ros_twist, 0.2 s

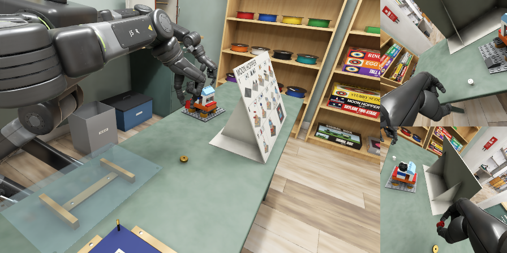R 487 -151 919, 0 0 -100, 93 36 0, 3, tips 15 34 124, 16 60 125, 7 45 63, -10 41 57, -22 41 51. L 577 369 820, 0 0 -100, -98 21 0, 17, tips 15 -25 124, 15 -69 125, 6 -44 74, -10 -40 66, -21 -39 60. Base. Camera 492 -760 1173, 1 87 -49, 100 3 8

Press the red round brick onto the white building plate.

right_twist: {linear: {x: 0.057, y: 0.286, z: -0.002}, angular: {x: -0.03, y: -0.01, z: -0.20}}
right_gripper: {position: 0.000}
right_thumb: {thumb_x: 0.000, thumb_y: 0.000, thumb_z: 0.000}
right_index: {index_x: 0.000, index_y: 0.000, index_z: 0.000}
right_middle: {middle_x: 0.000, middle_y: 0.000, middle_z: 0.000}
right_ring: {ring_x: 0.000, ring_y: 0.008, ring_z: -0.005}
right_little: {little_x: 0.000, little_y: 0.000, little_z: 0.000}
left_twist: {linear: {x: 0.001, y: 0.002, z: -0.001}, angular: {x: 0.00, y: 0.00, z: 0.00}}
left_gripper: {position: 0.017}
left_thumb: {thumb_x: 0.000, thumb_y: 0.000, thumb_z: 0.000}
left_index: {index_x: 0.000, index_y: 0.000, index_z: 0.000}
left_middle: {middle_x: 0.000, middle_y: 0.000, middle_z: 0.000}
left_ring: {ring_x: 0.000, ring_y: 0.000, ring_z: 0.000}
left_little: {little_x: 0.000, little_y: 0.000, little_z: 0.000}
cmd_vel: {linear: {x: 0.000, y: 0.000}, angular: {z: 0.00}}
